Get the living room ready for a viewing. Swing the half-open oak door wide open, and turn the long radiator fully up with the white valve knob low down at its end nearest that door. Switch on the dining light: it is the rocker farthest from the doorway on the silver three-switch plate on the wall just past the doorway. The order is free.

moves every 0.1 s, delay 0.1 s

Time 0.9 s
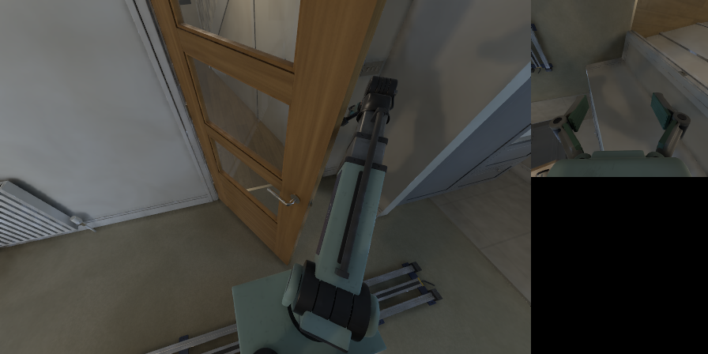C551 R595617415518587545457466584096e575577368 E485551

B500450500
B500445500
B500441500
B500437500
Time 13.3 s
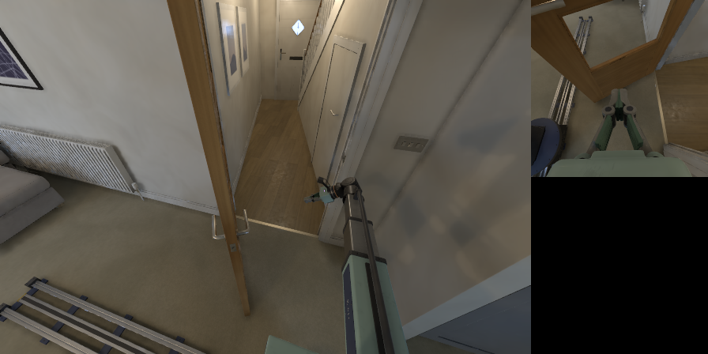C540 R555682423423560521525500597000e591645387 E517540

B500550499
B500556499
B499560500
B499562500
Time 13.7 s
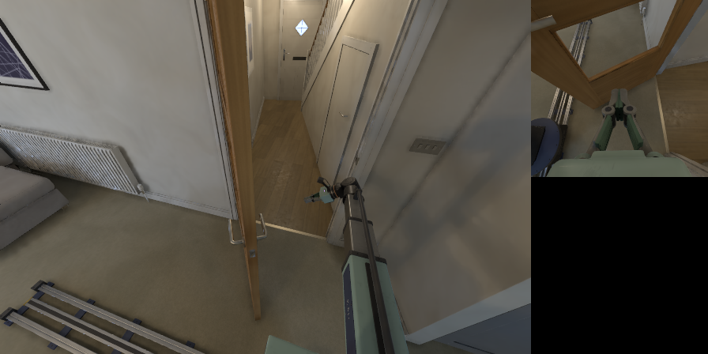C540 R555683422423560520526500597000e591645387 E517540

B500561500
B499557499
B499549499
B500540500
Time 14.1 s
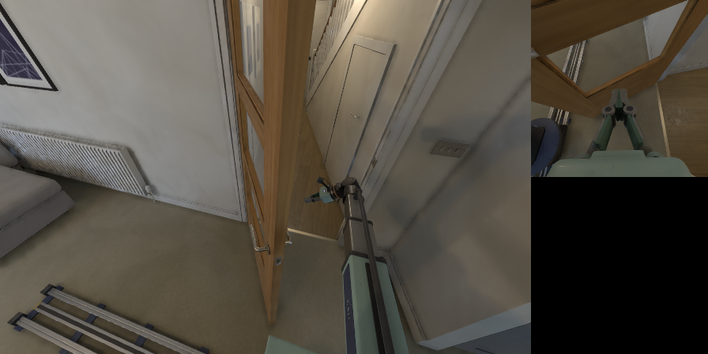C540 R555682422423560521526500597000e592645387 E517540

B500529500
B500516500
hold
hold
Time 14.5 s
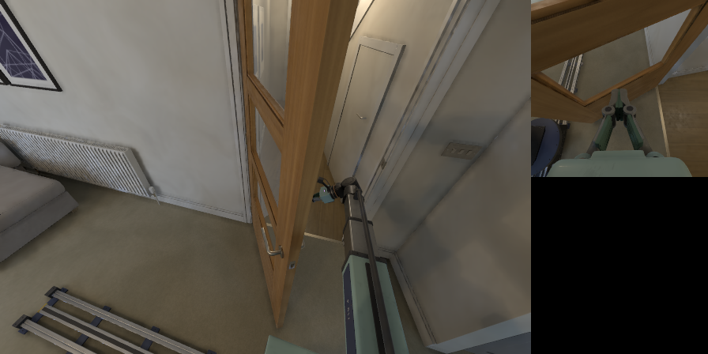C540 R555683422423560520526500597000e592645387 E517540

hold
hold
hold
hold
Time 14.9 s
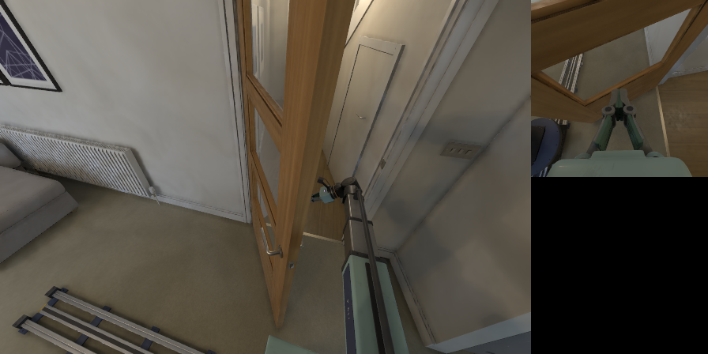C540 R555683422423560520526500597000e591645387 E517540

R487500497
R472500495
R454500491
R442500489
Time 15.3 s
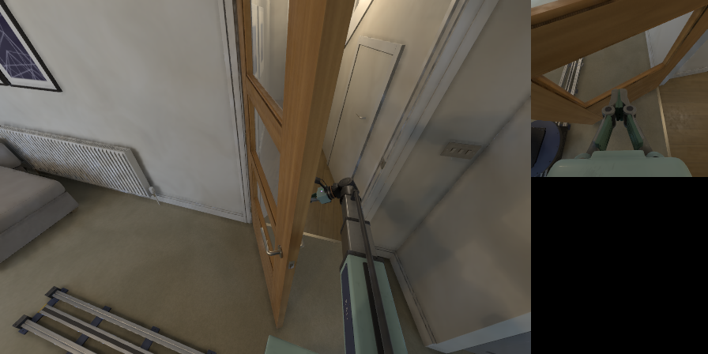C540 R547683421423560520525500597000e584645385 E517540

R436500487
R437499487
R446499488
R458499490
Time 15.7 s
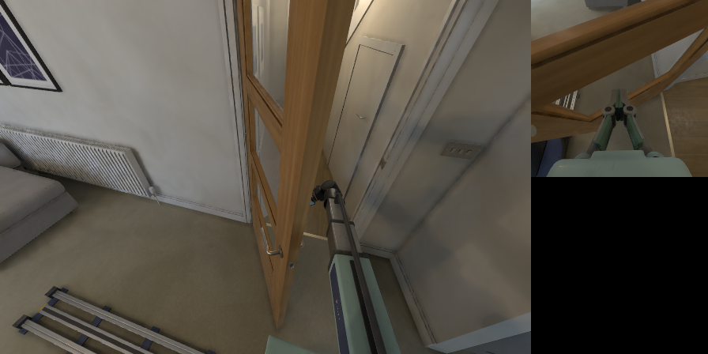C540 R525683417423560520525500597000e566645381 E517540

R467500491
R470500492500501500500
R464500490500502500500
R453500488500503500500
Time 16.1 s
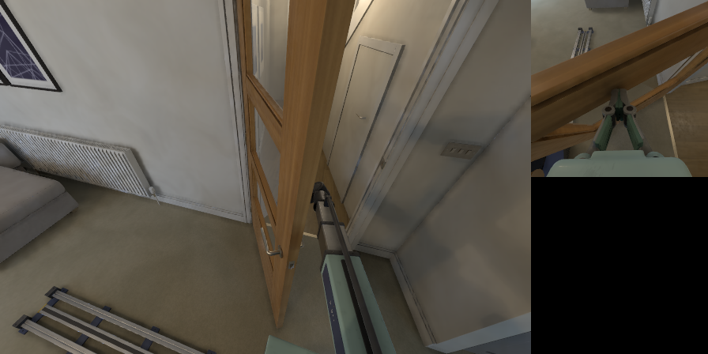C540 R515683414424561522527500596000e556645377 E517540

R434500484500503501500
R422500482500504501500
R416500485500505501500
R416500488500506501500
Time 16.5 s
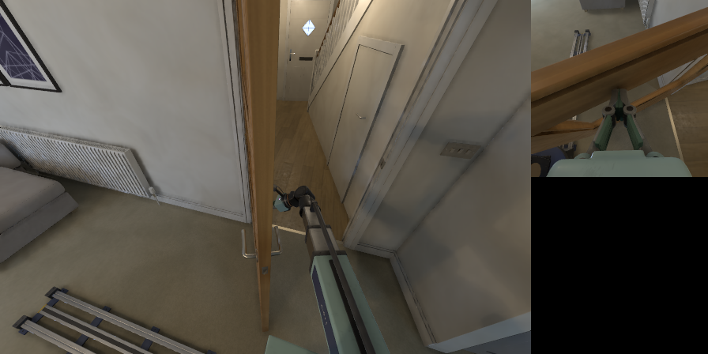C540 R492683409425561526532500595000e537645369 E517540

R420500492500506501500
R422499494500506501500
R421499498500506500500
R421500502500506500500
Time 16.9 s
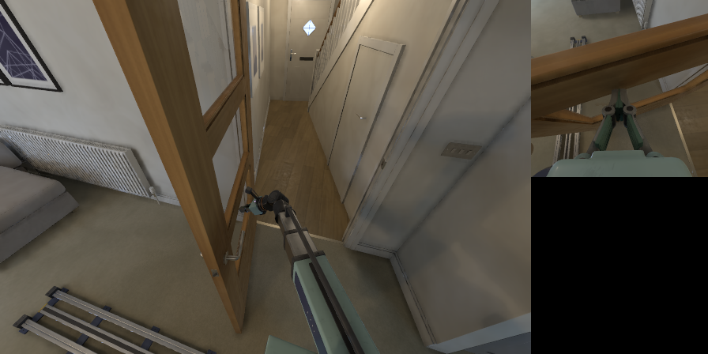C540 R464683407427560531539500592000e512645365 E517540

R421500506500507500500
R422500509500507501500
R422499512501506501500
R422499515501506502500
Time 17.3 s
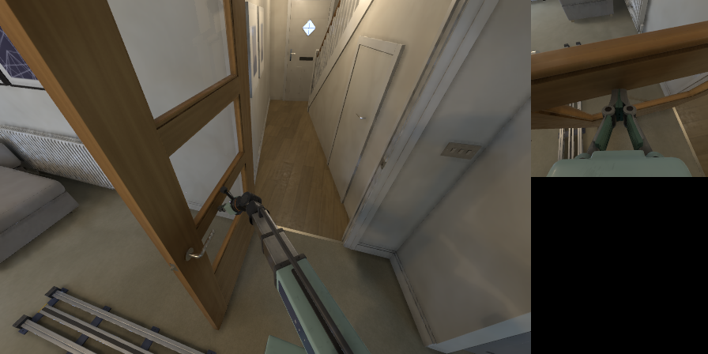C540 R437683409429560537546500589000e487645366 E517540

R423500519501507502500
R424500522501507502500
R423501527501507502500
R424501530501506502500
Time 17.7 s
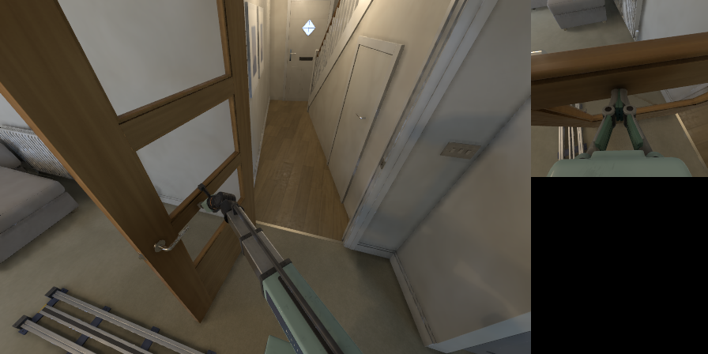C540 R410683417432558544554500584000e463646371 E517540

R427501533501506502500
R431501534501506502500
R436500535502506502500
R440500535502506502500
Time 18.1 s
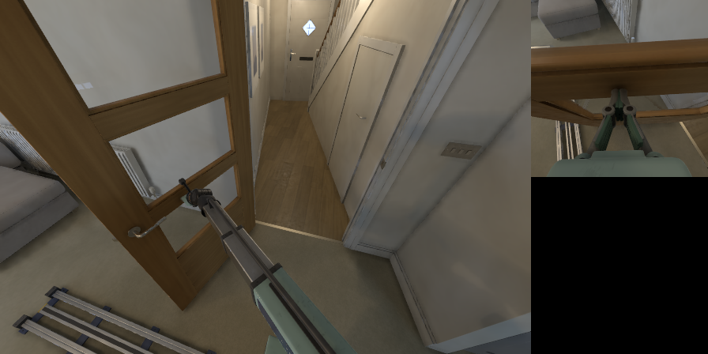C540 R386683429434556549560500580000e439648381 E517540

R446500536502506502500
R450500535501505502500
R455500534501505502500
R459500533501505502500
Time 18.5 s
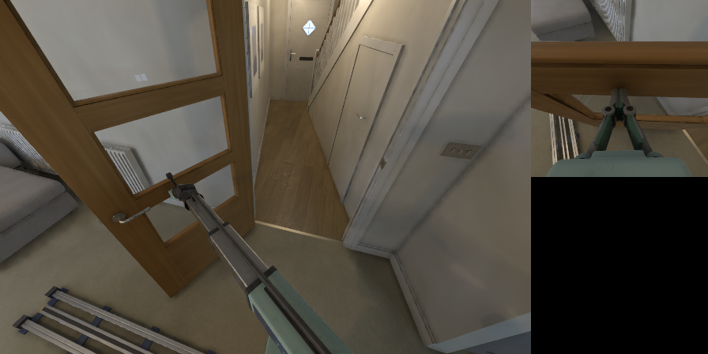C540 R366683442436554555565500576000e420649391 E517540

R463500531501504501500
R467499530501504501500
R471500528501504501500
R474500527501504501500
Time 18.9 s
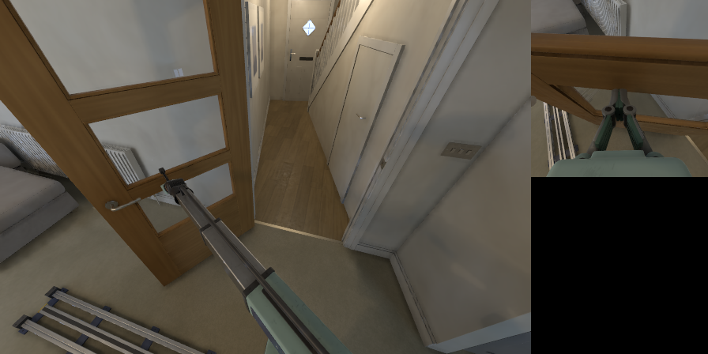C540 R356683452438553558569500573000e407650400 E517540

R477500524501503501500
R479499522
R482500520501502501500
R484500518501502500500
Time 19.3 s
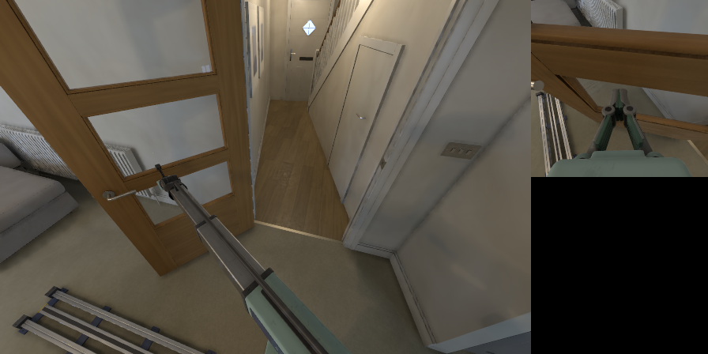C540 R348683460439552561571500571000e399651407 E517540

R486500517501502500500
R487500516500502500500
R487500515500502501500
R488500514
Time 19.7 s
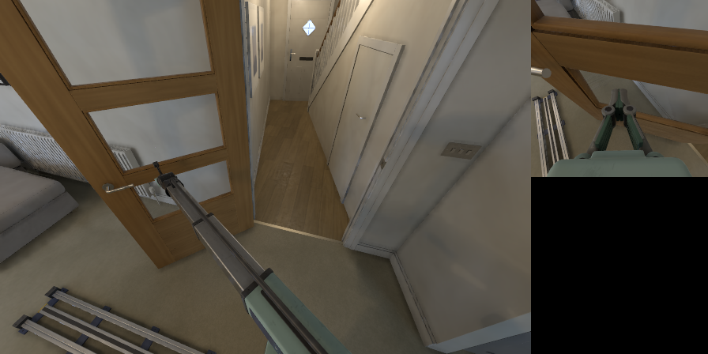C540 R343683466441551562573500569000e393651412 E517540

R491500509
R496500505500501500500
hold
hold
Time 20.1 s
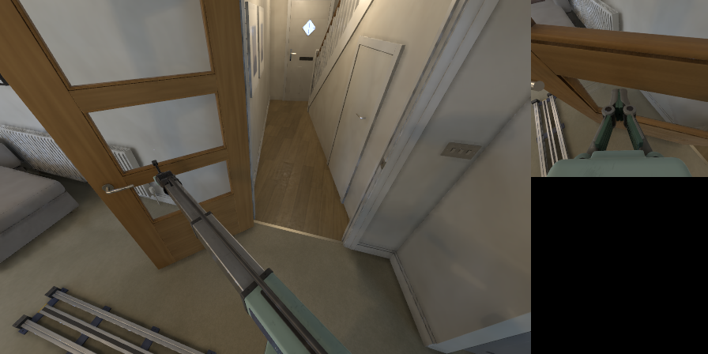C540 R341683468441551563573500568000e391651414 E517540

hold
R507499491
R516497480
R528495465499500499500
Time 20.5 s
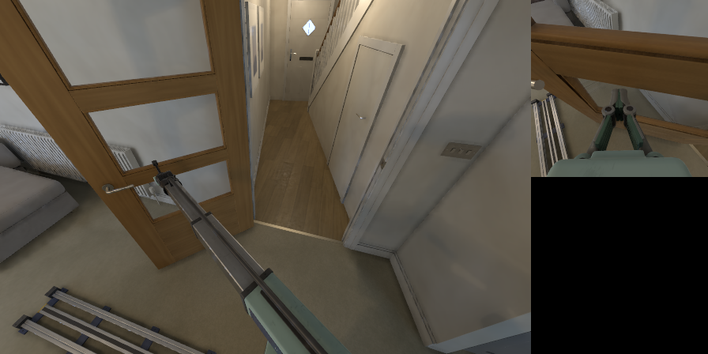C540 R343683465441551563573500568000e393651411 E517540

R537494454
R543494446498499498500
R547493442498499498500
R548493441498499498500
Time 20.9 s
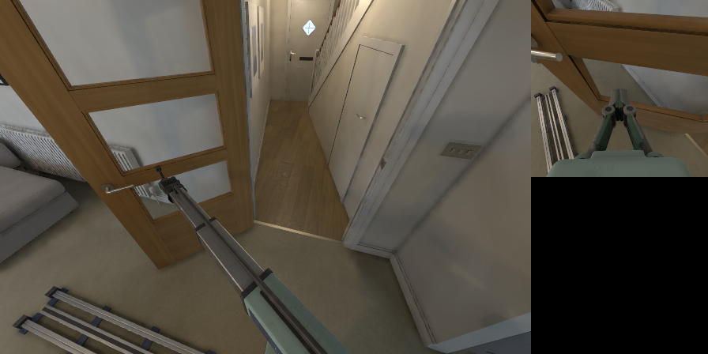C540 R357681448442553562573500568000e407648395 E517540

R548493440498499498500
R548494440498499498500
R548493441498500498500
R548493441498500498500
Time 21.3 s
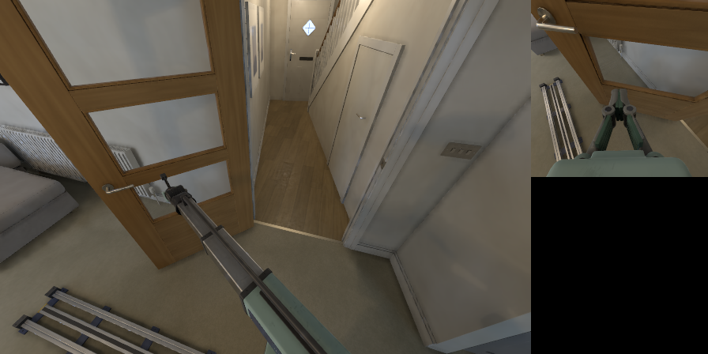C540 R374678427443556560572500569000e423644374 E517540

R548493441498500498500
R548494441498499498500
R548493441498499498500
R548493441498499498500
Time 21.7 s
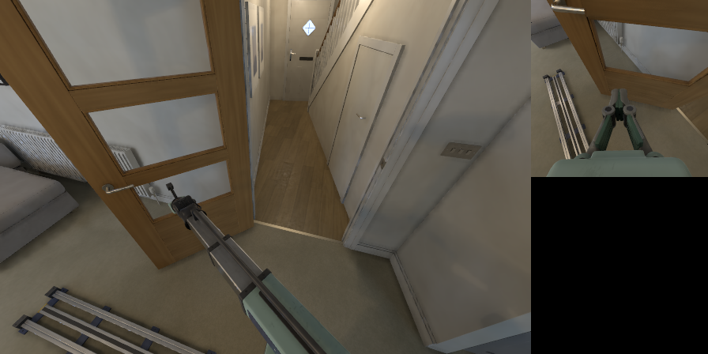C540 R391676406444558558572500570000e440640355 E517540

R548493441498500498500
R548493441498500498500
R547493440498500498500
R547493440498499498500
